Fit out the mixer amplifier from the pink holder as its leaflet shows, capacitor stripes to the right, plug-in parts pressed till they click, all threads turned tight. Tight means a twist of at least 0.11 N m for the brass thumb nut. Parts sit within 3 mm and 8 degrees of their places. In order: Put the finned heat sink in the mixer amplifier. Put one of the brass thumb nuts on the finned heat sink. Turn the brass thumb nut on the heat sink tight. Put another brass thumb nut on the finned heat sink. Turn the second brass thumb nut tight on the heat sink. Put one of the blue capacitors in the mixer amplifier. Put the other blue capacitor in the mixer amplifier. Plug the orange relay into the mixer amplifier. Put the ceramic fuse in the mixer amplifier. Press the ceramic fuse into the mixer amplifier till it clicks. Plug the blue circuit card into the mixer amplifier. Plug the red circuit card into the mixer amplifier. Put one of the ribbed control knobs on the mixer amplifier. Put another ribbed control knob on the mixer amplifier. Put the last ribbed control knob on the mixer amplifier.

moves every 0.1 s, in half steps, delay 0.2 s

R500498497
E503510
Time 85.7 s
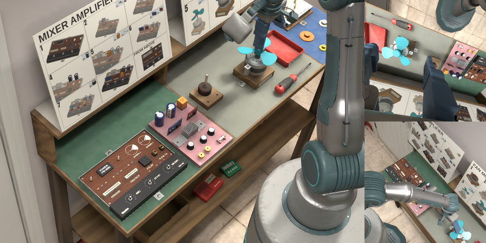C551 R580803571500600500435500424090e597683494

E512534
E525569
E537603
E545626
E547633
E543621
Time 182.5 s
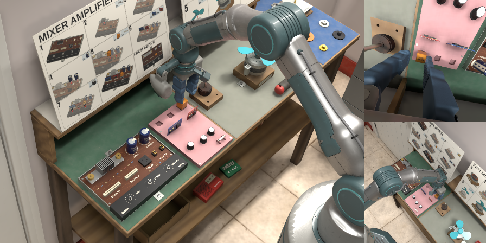C551 R526848555501600499429500430035e571721497

hold
hold
R499496496
hold
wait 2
R500504497500496500497
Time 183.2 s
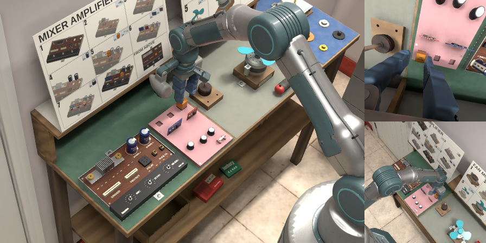C551 R526848555501600499429500430035e571721497

R500512497499492501500
R501522496
R503526497
R501530499
R500528500
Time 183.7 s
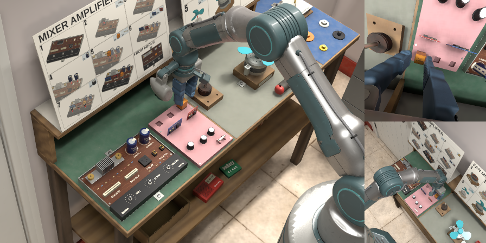C551 R526851555500600499431499427032e570723498

R501522499
R501512499
R501502499
hold
hold
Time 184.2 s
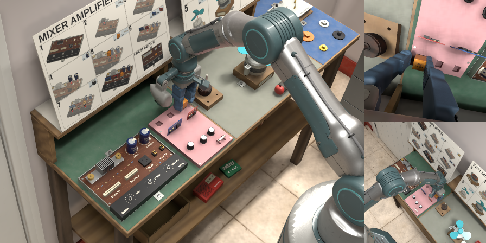C551 R526857555500600499431499427032e569727500

R501498499501500499468
hold
R500498497
hold
hold
hold
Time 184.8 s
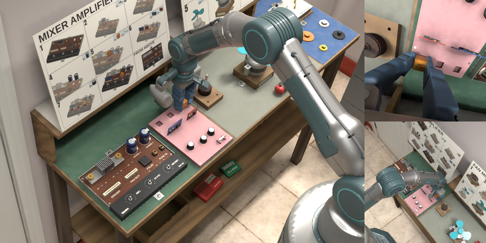C551 R526858555501600499431500427022e569727500

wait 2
R499476496
R496454487
R484438466
R473442440
R463452420500500500500
R457466408
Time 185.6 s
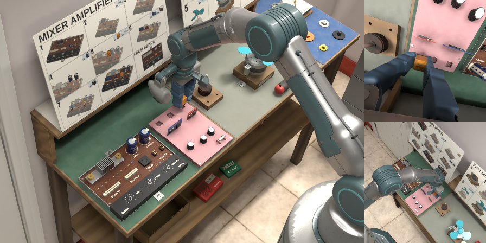C551 R524849551501600500431500428022e570722497

R456478404
R453486404
R456492404
R456498404
R456504404
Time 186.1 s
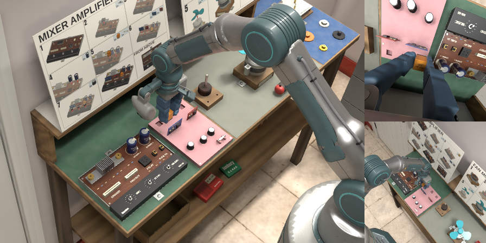C551 R513843529501600500431501428022e565712483

R454510405
R460518411
R465526426
R477530447
R488530470
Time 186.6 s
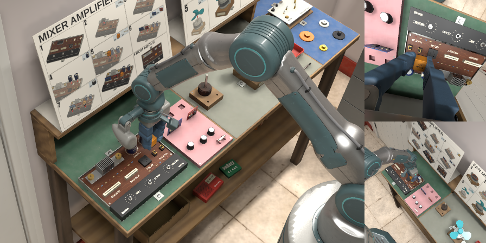C551 R502846506501600500431501428022e557710472

R496518487
hold
hold
hold
R503498500
hold
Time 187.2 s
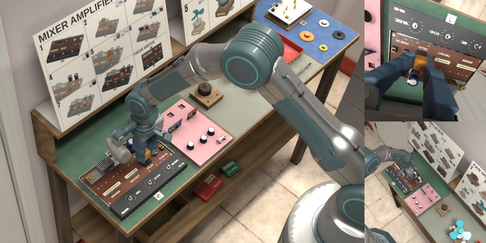C551 R499851500501600499431500428022e553714469

R504498502
R504498502
R504498502
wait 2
R503502500
R501506499
R501510499
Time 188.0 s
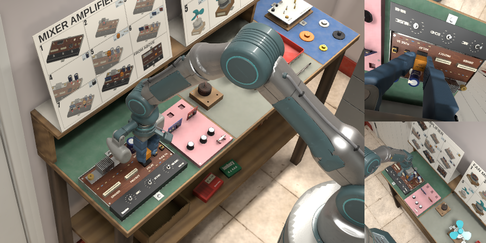C551 R499851500501600499431500428022e553714469

R501510499
R503510500
R503514500
hold
hold
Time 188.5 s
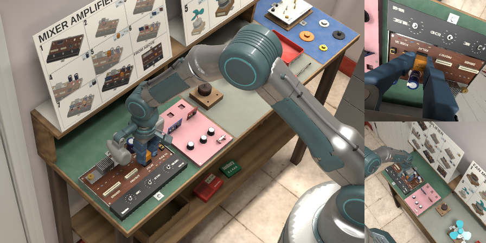C551 R499853500501600500431500428022e552715470

hold
R503512500
R503516500
R503520500
R503520500
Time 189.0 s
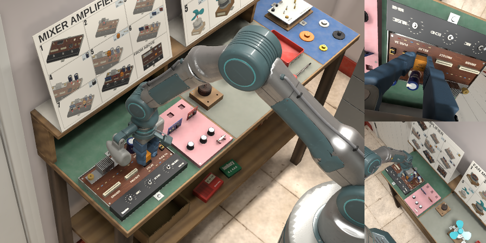C551 R499854500501600500431500428022e552716470

hold
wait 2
R503506500
R503496500
R503492500
hold
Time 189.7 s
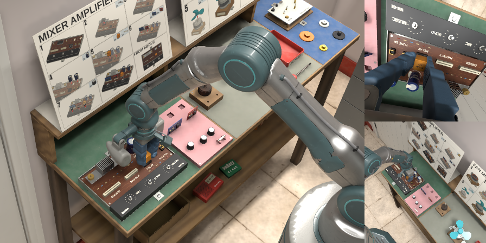C551 R499855500501600499431500428022e552716470

hold
R503492500500500500516
hold
hold
hold
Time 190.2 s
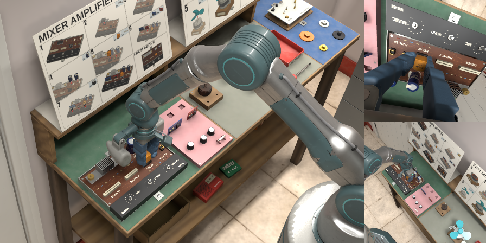C551 R499855500501600499431500428024e552716470

hold
R503498500
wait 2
R501496499
R501492499
R501472499
R507452502
R529440511498500504500
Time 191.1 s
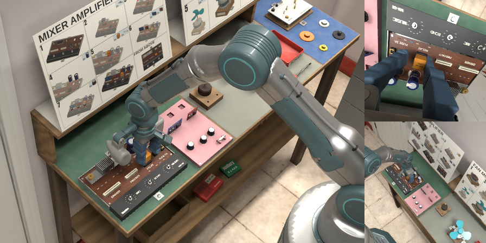C551 R499853500501600499431500428038e552715470

R559446521496500504500
R585460535496500504500
R597478538496500504500
R601492540494500505500
R601496540493500504500
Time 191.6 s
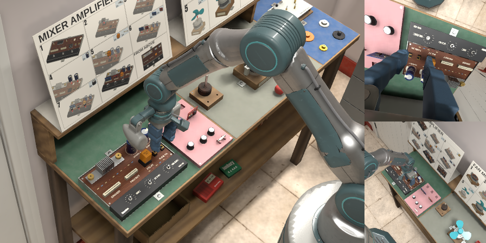C551 R513842506497600497431496428038e565703472

R602500541494500503500
R601504540494500503500
R599512538496500504500
R598518537496500504500
R590528534496500504500
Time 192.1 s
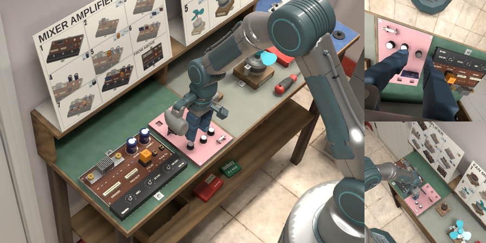C551 R536842515493599492432489428038e576699479

R576534528496500504500
R552538517494500503500
R528534509497500503500
R511522503499500501500
R504508499
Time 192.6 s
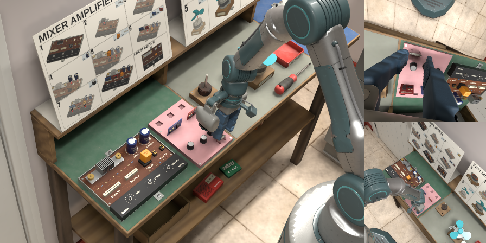C551 R554850522489599487432483428038e586702490

hold
hold
hold
hold
hold
R499496496
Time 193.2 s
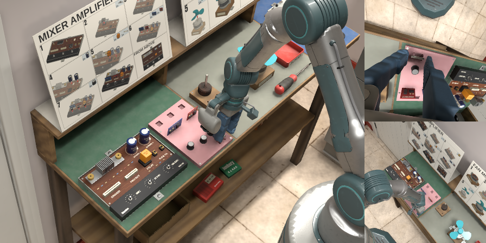C551 R555852523489598487432483428038e586704493

hold
hold
R500498497
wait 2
R500504497500498500500
R500512497
R500518497
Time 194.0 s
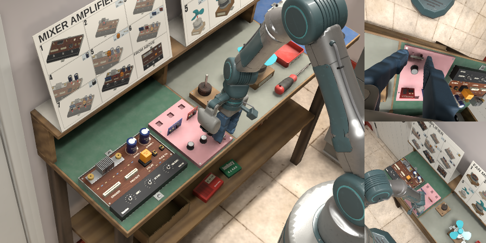C551 R555853522489598487433483428038e586704492

R501516499
R501512499
R503508500
hold
hold
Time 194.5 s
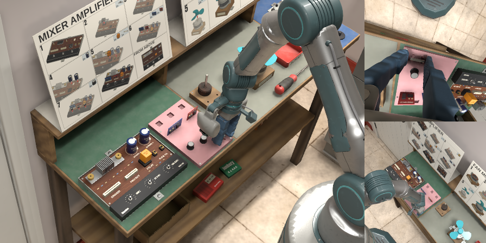C551 R555857522489598486433482428038e584707494

hold
R500498497500500500461
hold
hold
hold
hold
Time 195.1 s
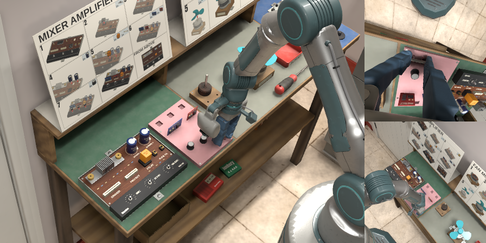C551 R555857522489598486433482428031e584707495

hold
R496472496
R485450492
R453446484
R418462473
R391478467
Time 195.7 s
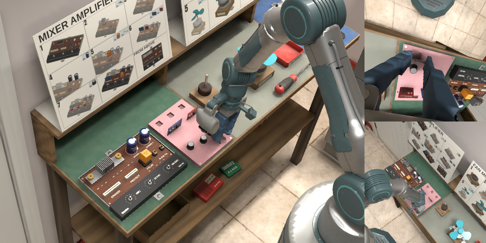C551 R553851522489598487433483428030e585704492

R385488464
R387496466500502503500
R388500467
R394504468
R403510470
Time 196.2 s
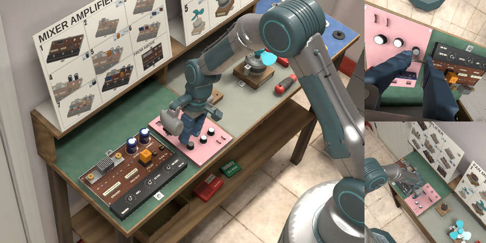C551 R526847514489599487432483428030e573705484

R430522478
R458530487
R485522495500502503500
hold
hold
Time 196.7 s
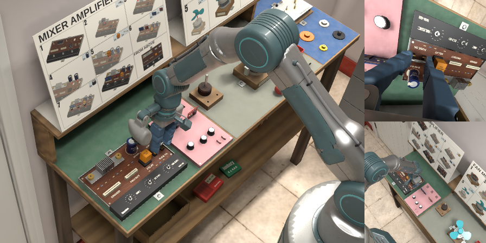C551 R508853509489598486432483429030e562712480

R501496499500500500500
R501498499
R501500499
R501504499
R501506499
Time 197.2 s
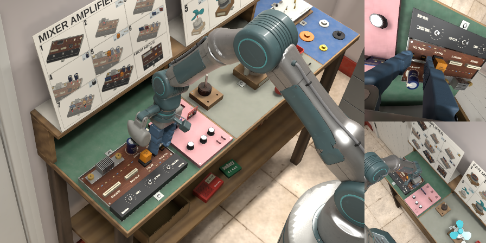C551 R507853509488598487432482429030e561713480

R501506499
R501504499
hold
hold
R501500499500500500510
R501500499500500500507
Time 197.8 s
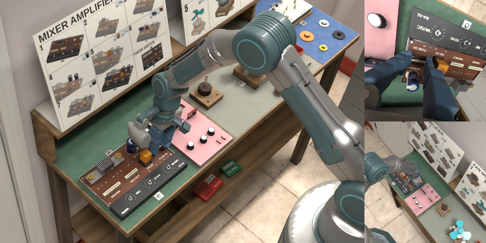C551 R507854509489598487432483429030e560714481

hold
hold
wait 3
R501496499
hold
hold
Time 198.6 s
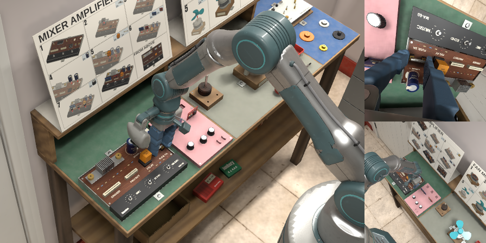C551 R507855509489598487432483429037e560714481

hold
hold
hold
R503498500
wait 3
R501496499
R500492497
R500486497
R501482499
R511486509507500493500
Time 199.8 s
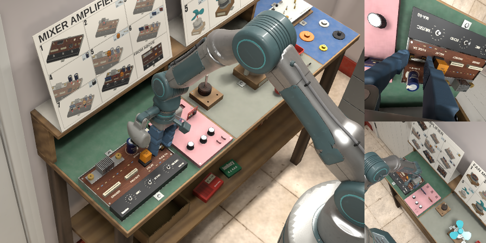C551 R507854509489598487432483429037e560714480

R519494517513500488500
R524498522517500483500
R524498522517500483500
R515502516512500489500
R507510507506500494500
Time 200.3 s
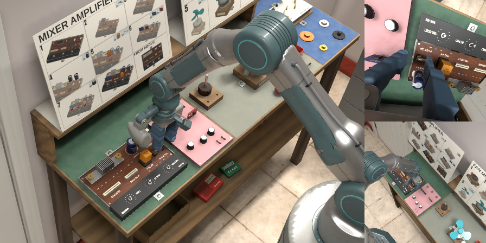C551 R511852512497600495431494428037e560713479

R503514500
R501514499
R503512497
R503512497
hold
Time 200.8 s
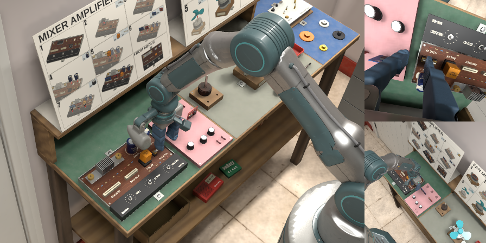C551 R512854514501600499431500428037e559714478

R503508497
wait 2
R503492497500494500482
R503476497500488500500
R501466499500476500500
R501466499500468500500
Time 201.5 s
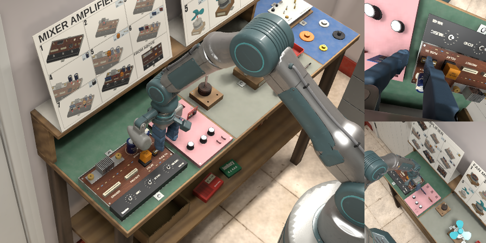C551 R512854514501600499433500426037e559714478

R504470502500462500500
R507472507500460500500
R512474516500460500500
R515478521500460500500
R519486524500460500500
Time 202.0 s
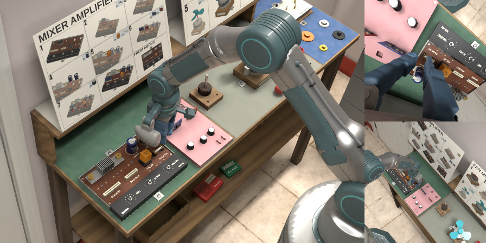C551 R513847515501600500457500410019e562710477

R519490525500460500500
R519492526500462500500
R520494527500462500500
R519496526500462500500
R518498525500460500500
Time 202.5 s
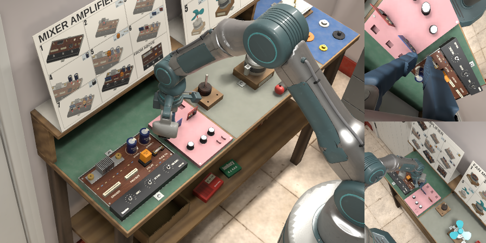C551 R517844521501600499490500400019e565708479

R518498522500460500500
R516498521500460500500
R515498519500462500500
R514500518500462500500
R514500517502460501500
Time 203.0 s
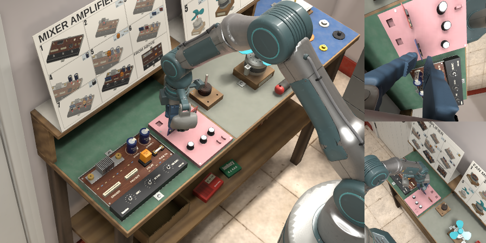C551 R521844527501600499525499403019e568709482

R512502513502460501500
R508502510500460500500
R508506507500462500500
R504506505500462500500
R503506500501464498500
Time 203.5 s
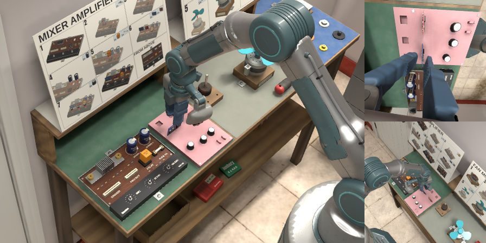C551 R523845531501600499556499417019e569709485

R500502500501476498500
hold
R501498499501498501500
hold
hold
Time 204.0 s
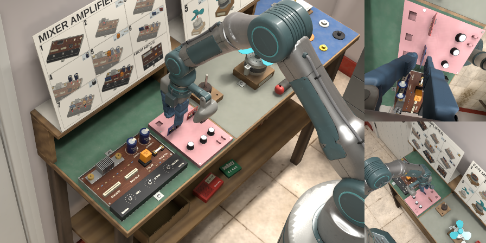C551 R524847532501600500572499431019e568711485

hold
R500504500
R500510500
R500520500
R501524499
R500528497
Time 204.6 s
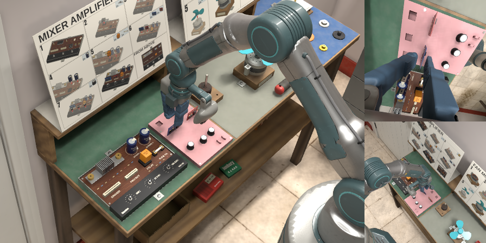C551 R524848532501600500572500431019e568712486

R500526497
R501528499
R501526499
R500520500
R499512501
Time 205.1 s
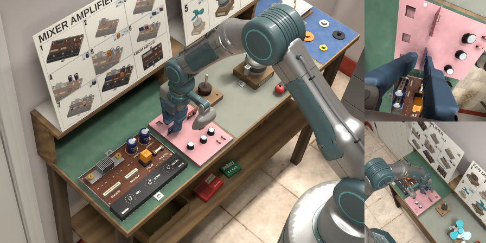C551 R523855532501600500572499431019e566716488

R499504501
hold
hold
hold
R501498499500502500481
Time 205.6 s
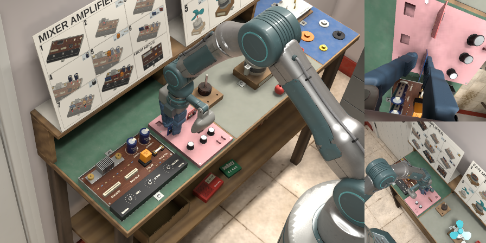C551 R523858532501600500572500431019e565718489

hold
hold
hold
hold
hold
hold
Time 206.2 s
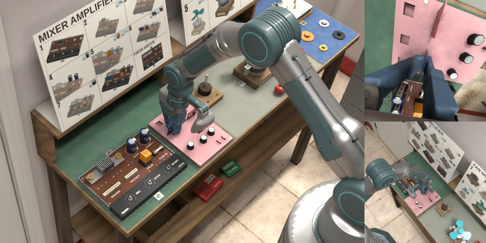C551 R523858532501600500572499430004e565718489

hold
R500474497
R497450491
R482432473
R467432451
R449442433
R442456423
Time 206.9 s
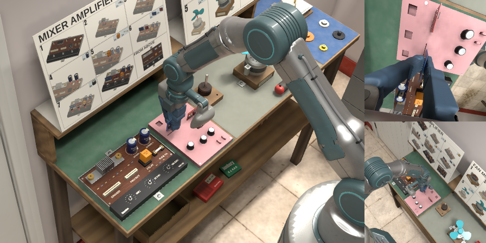C551 R521849529501600500572500430004e566713486

R438472415
R438480413
R438486413
R436490414
R435496413
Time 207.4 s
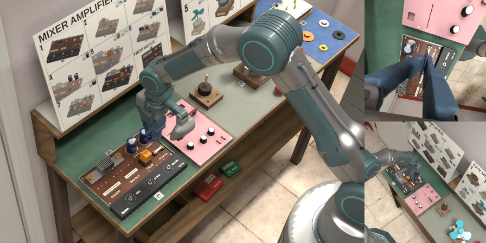C551 R506841510501600501572500430004e561707473

R435502413
R436510414
R439518417
R446528424
R454534436
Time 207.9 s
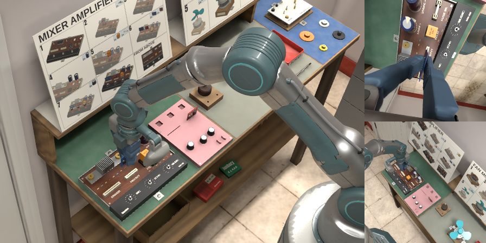C551 R489842488502600501572499430004e553709461

R470538457
R485534476
R495520491
hold
hold
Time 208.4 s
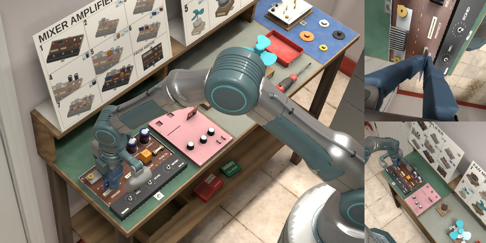C551 R480851476501600500572499430004e544717455

hold
hold
hold
R504496501
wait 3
R503504500
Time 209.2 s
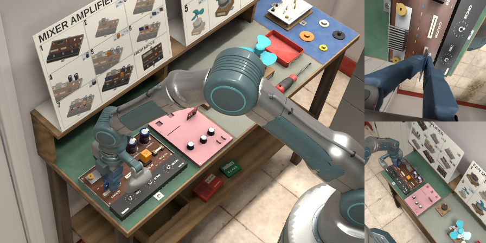C551 R480851476501600500572500430004e544718455

R503508500
R503512500
R501510501
R503514500
R503514500
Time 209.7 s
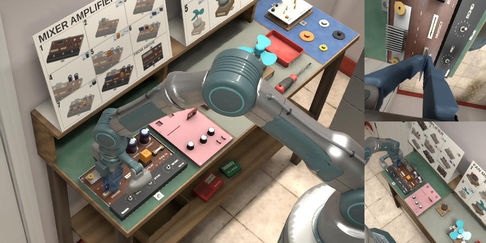C551 R480853476501600500572499430004e543719455

R503512500
hold
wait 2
R503510500
R503514500
R503516500
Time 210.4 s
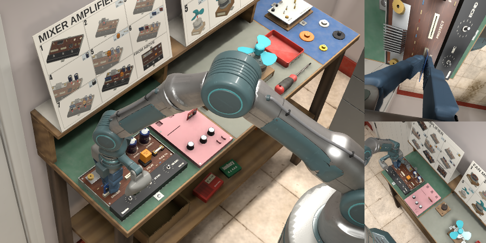C551 R480855476501600500572500430004e542720455

R503514500
R503516500
hold
hold
R503504500
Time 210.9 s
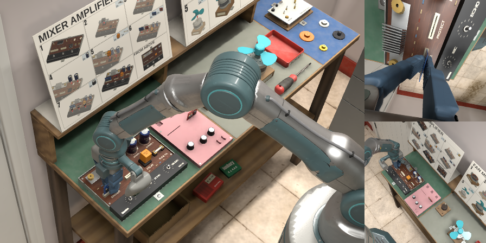C551 R480855476501600500572500430004e542721455

R503494500
R503492500
hold
hold
R503492500500498500513
hold
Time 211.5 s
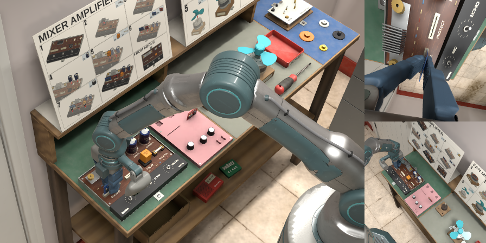C551 R480855476501600500572499430004e542721455

hold
hold
hold
hold
R503498500
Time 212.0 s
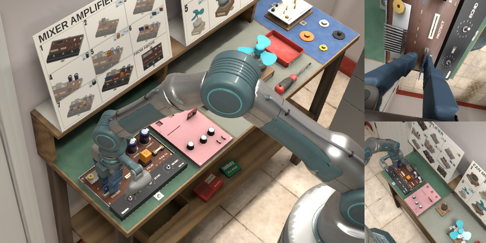C551 R480855476501600500572499431019e542720455

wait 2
R503496500
R504490499
R504468499
R506444500
R510418507
R519408520
R540422548
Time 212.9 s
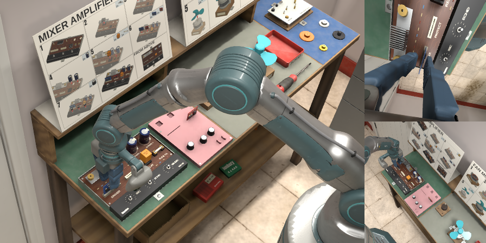C551 R480848476501600500572499431019e545717454

R559448571
R571472587
R574482590
R575490588
R575492588
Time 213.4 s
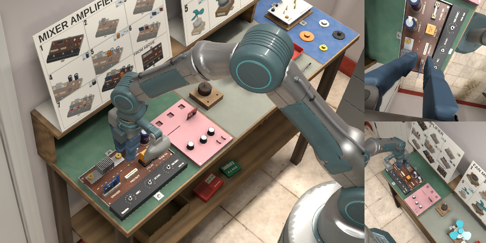C551 R492833491501600500572499431019e556705459

R575496588
R574496590
R574498590
R574500590
R575502588
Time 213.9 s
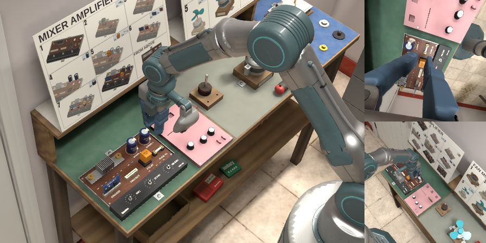C551 R510832514501600500572499431019e565702471

R575506588
R574510587
R571518584
R562534574
R549548558
